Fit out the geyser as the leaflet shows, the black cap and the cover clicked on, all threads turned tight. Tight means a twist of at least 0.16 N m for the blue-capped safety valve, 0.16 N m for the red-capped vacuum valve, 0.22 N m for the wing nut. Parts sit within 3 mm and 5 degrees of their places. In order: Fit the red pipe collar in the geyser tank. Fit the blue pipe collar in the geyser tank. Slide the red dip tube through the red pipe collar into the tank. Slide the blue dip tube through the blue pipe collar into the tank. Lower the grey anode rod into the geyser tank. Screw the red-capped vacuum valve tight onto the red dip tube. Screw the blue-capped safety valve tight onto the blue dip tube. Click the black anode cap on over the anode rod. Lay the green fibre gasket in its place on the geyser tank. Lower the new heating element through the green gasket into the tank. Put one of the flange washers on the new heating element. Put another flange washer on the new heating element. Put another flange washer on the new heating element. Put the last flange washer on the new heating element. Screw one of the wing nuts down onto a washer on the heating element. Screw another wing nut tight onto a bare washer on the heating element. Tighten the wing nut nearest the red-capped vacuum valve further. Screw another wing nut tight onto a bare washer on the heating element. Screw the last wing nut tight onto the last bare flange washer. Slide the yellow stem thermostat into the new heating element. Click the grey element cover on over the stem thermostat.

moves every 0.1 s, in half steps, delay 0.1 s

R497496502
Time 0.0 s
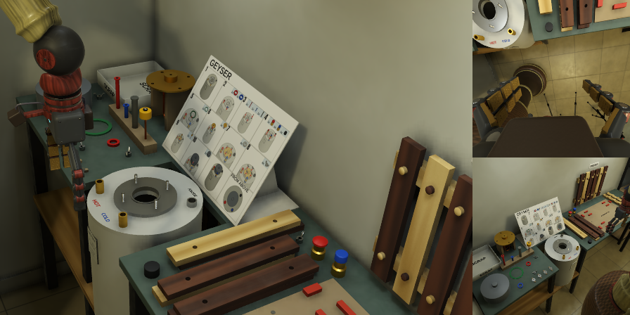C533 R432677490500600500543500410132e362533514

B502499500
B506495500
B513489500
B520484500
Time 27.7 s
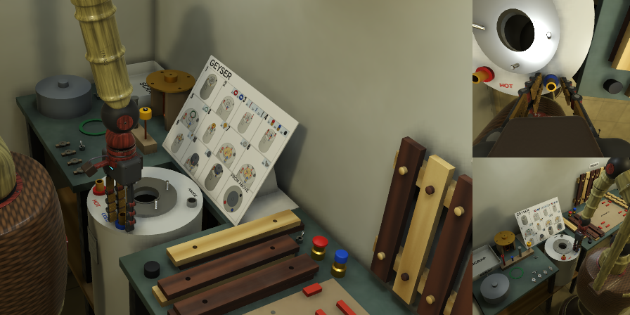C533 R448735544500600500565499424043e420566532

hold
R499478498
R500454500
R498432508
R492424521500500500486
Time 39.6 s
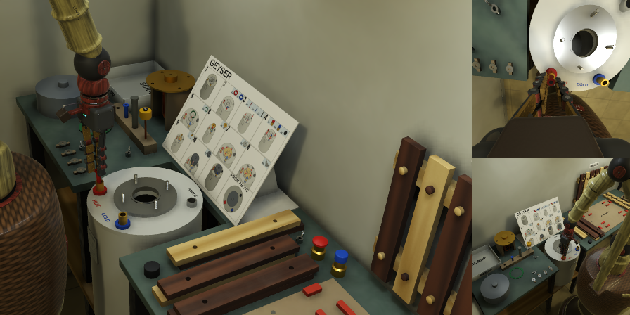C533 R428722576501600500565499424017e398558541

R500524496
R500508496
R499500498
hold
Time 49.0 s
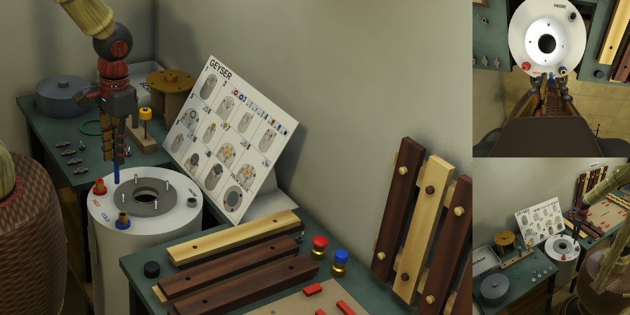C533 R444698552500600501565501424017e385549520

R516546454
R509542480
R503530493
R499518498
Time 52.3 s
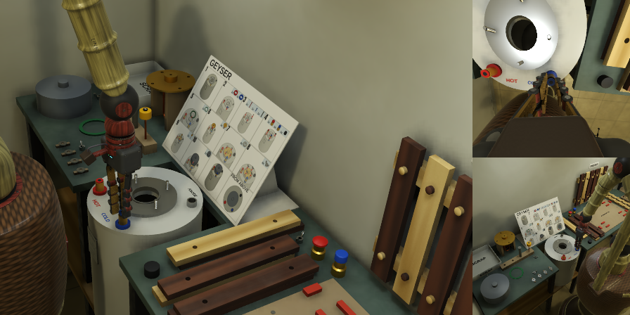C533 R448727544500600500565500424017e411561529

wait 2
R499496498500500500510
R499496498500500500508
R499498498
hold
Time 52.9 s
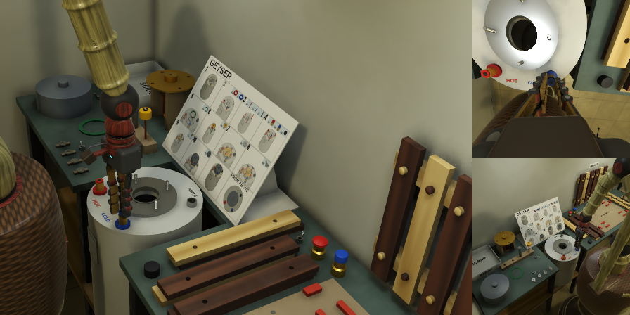C533 R448727544500600500565499424021e411561529

hold
hold
hold
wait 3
R499480506
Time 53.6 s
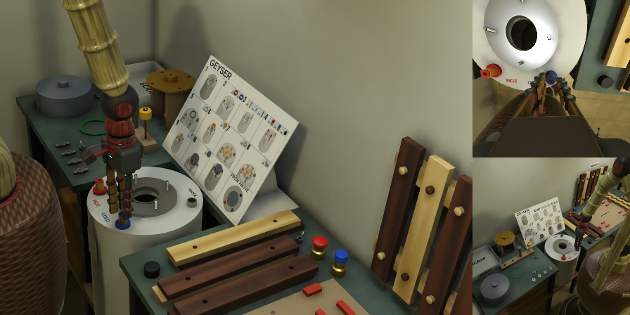C533 R448727544500600500565499424025e411561529

R497464518
R495454548
R493456575500500500508
R492460594
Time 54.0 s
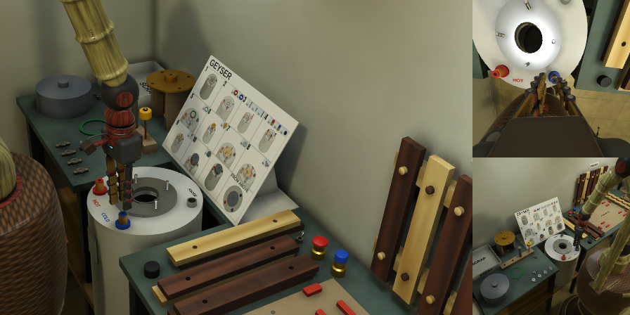C533 R447721548501600500565499424025e406558529

R491464602
R491468607
R491468607
R490470605
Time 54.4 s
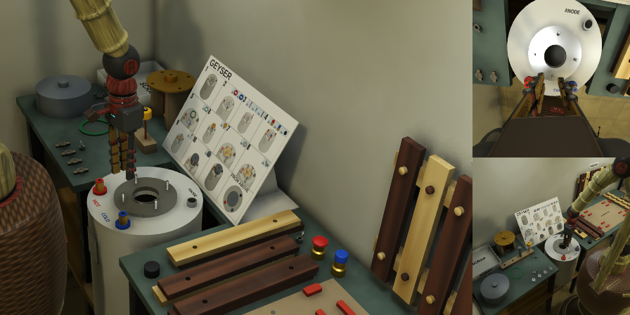C533 R446713573501600499565498424033e401556537

R490472605
R490474605
R491474607
R491474607
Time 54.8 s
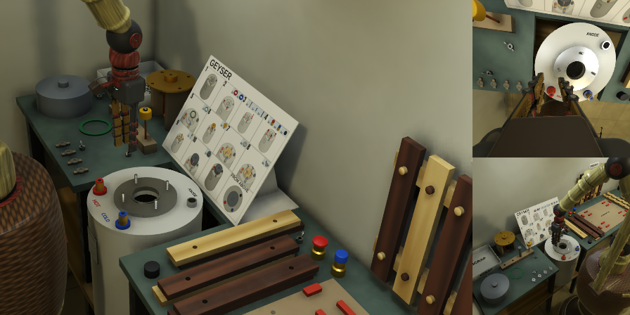C533 R444708592501600499565498424033e401557544

R491474607
R491474607
R491474607
R491476607
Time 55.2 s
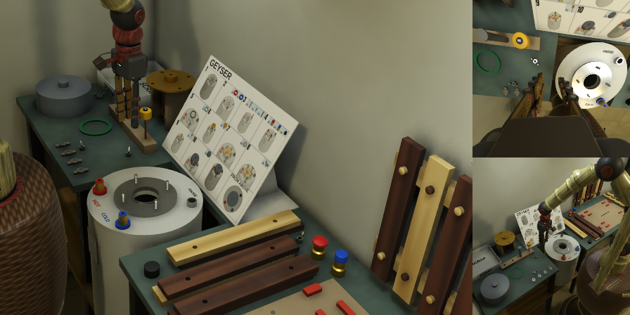C533 R442703615501600499565499424033e402559554

R491478607
R490482605
R491488602
R492496590
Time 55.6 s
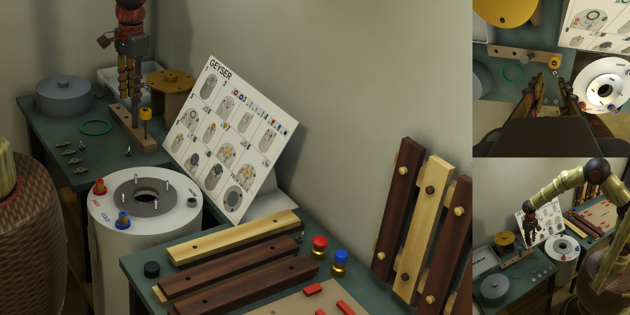C533 R440699638500600499565499424033e402564566

R493504572
R495510545
R498510523
R500508507
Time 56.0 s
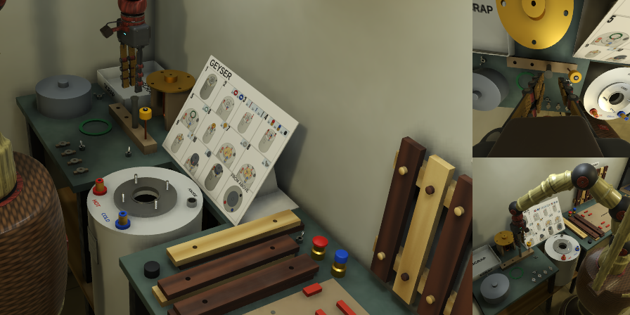C533 R439700655500600499565499424033e404570576

R498506501
R499504498
hold
R499498498
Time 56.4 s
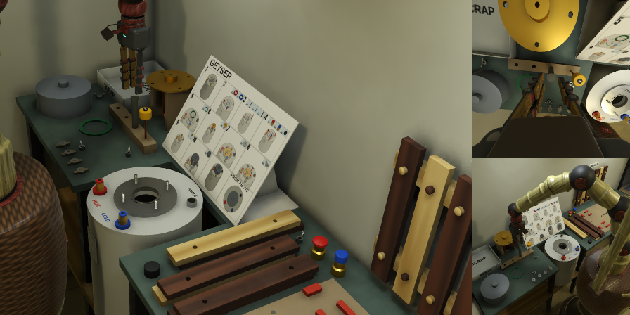C533 R439702656500600500565500424033e404571578

hold
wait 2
R500512496
R501528494
R500534496
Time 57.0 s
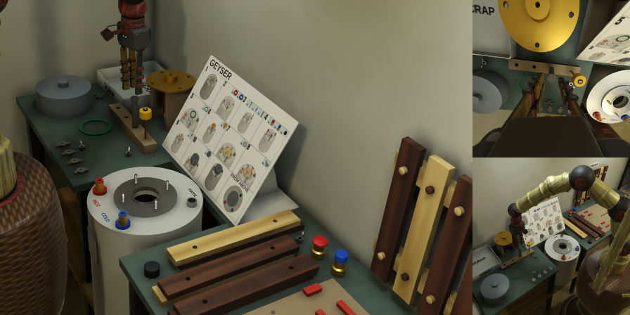C533 R439703656500600500565500424033e404572578

R499524498
R498510497502500499500
R500500496
hold
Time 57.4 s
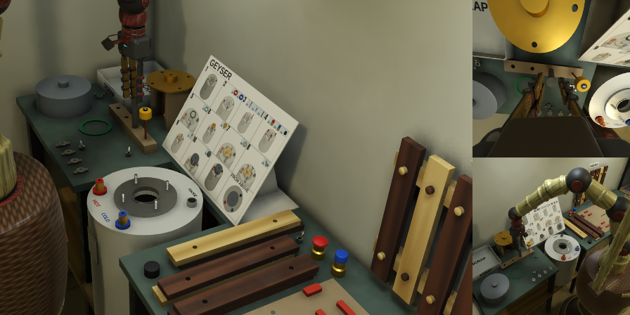C533 R439710656500600500565500424033e405574580

R501496497500500500486
R499496498
hold
hold
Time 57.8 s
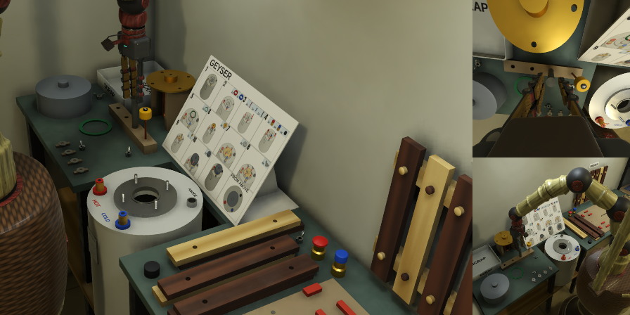C533 R439709656501600500565500424033e405574580

hold
hold
hold
hold
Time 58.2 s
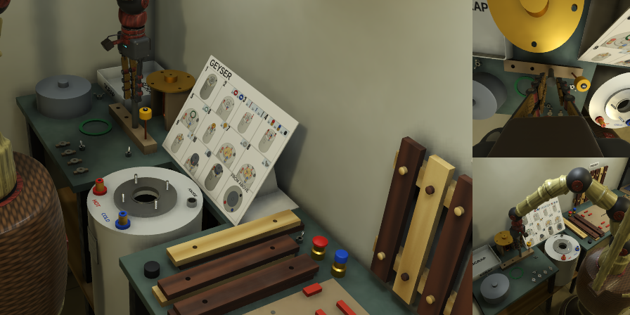C533 R439709656501600500565500424023e405574580

R499496498500500500495
hold
hold
hold
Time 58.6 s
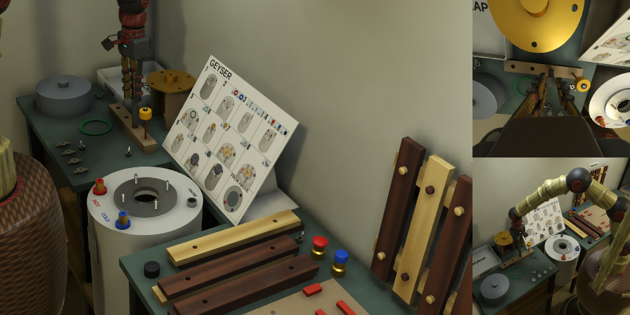C533 R439709656500600500565500424022e405574581

R500476496
R498452497
R493422493
R481410484
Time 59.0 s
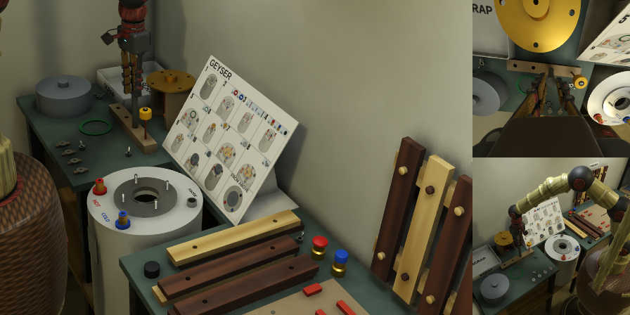C533 R439703656501600500565500424022e404572579

R457418468
R434444447
R447472422
R480488404
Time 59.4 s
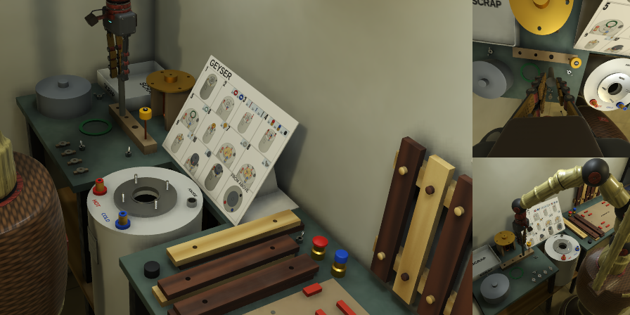C533 R429690648501600501565500424022e397562568

R521496397
R551498400
R565496408
R569498410
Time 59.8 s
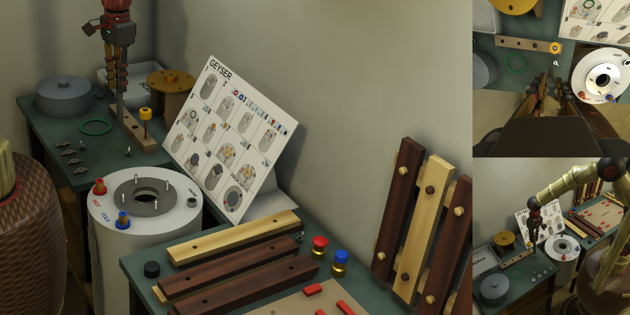C533 R435689627500600501565501424022e396556554

R573498413
R575496411
R575496411
R577496412
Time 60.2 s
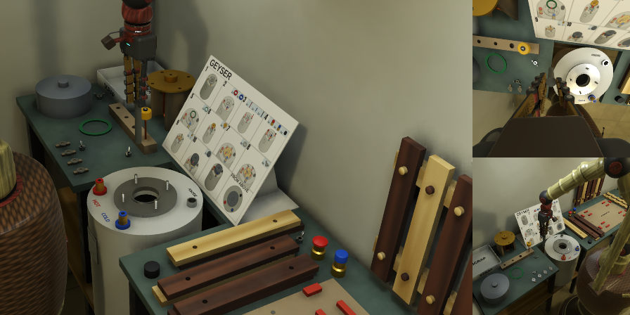C533 R450689609500600501565501424022e399554545

R577498412
R578498414
R577500415499500498500
R576504413
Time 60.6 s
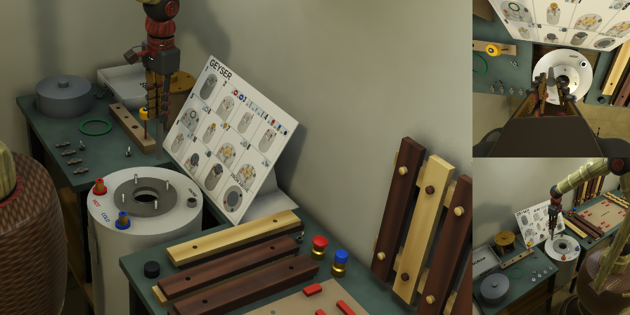C533 R466689591500600501565501424022e403553539

R576510413
R575516416
R563524428
R550532443
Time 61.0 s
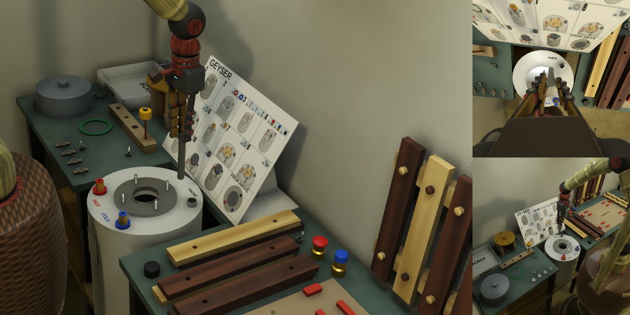C533 R481693574500600501565501424022e411555535

R532530464
R516524481
R506516491
R501510494
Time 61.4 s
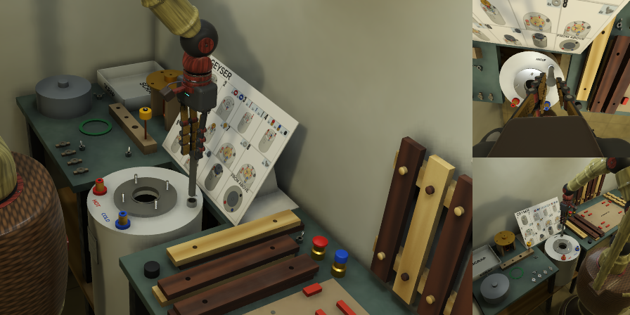C533 R487699568500600500565500424022e417558534

R501504497
hold
R499498498
R499498498
hold
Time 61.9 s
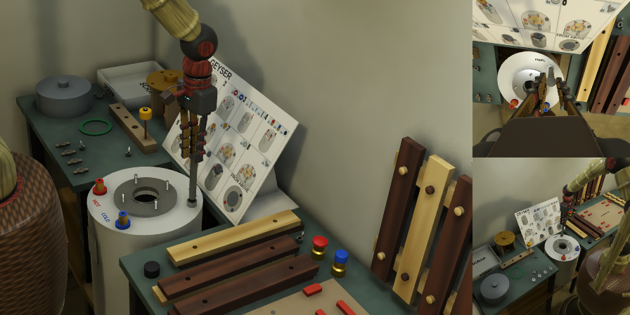C533 R487700567501600500565500424022e418559535

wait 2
R496498498
hold
R498500497
R498500497
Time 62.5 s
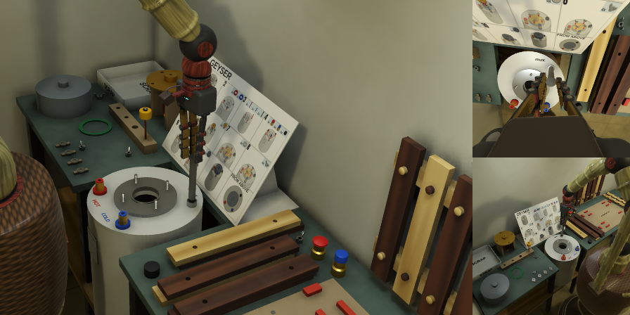C533 R487701568501600500565500424022e418559535

R499502498
R499502498
R498504497
R498504497
